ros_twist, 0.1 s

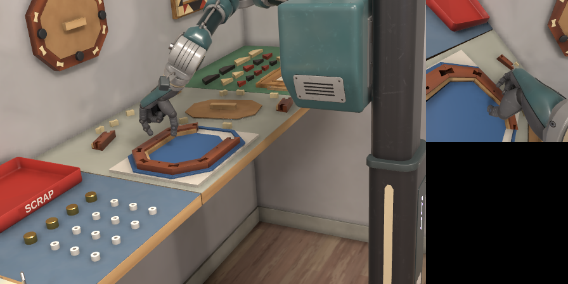R 481 52 55, -1 -12 -99, 99 15 -3, 32, tips 15 14 124, 15 80 125, 6 43 74, -10 40 66, -22 39 60. Base. Camera -379 1159 577, 50 -78 -38, -86 -50 -9

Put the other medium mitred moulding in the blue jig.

twist: {linear: {x: 0.296, y: 0.005, z: 0.001}, angular: {x: 0.16, y: 0.04, z: 0.21}}
gripper: {position: 0.033}
thumb: {thumb_x: 0.000, thumb_y: 0.000, thumb_z: 0.000}
index: {index_x: 0.000, index_y: 0.000, index_z: 0.000}
middle: {middle_x: 0.000, middle_y: 0.000, middle_z: 0.000}
ring: {ring_x: 0.000, ring_y: 0.000, ring_z: 0.000}
little: {little_x: 0.000, little_y: 0.000, little_z: 0.000}
cmd_vel: {linear: {x: 0.000, y: 0.000}, angular: {z: 0.00}}
